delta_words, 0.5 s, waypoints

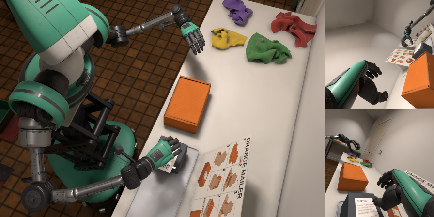R 22 1112 535, 34 80 50, 67 -58 47, 34, tips 15 23 124, 21 72 125, 4 71 125, -12 72 122, -28 74 109. L 148 1078 988, 45 59 -67, 2 74 67, 52, tips 15 -13 124, 21 -80 126, 4 -80 126, -13 -81 122, -28 -83 109. Base. Camera 2073, 0 84 54, 100 0 0

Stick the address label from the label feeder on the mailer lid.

R left 21 down 31 near 101 tipaway 4 ccw 25 tipright 12 open 1t500500500i500500500m500500500r500500500l500500500 L right 0t500500500i500500500m500500500r500500500l500500500 B500500500
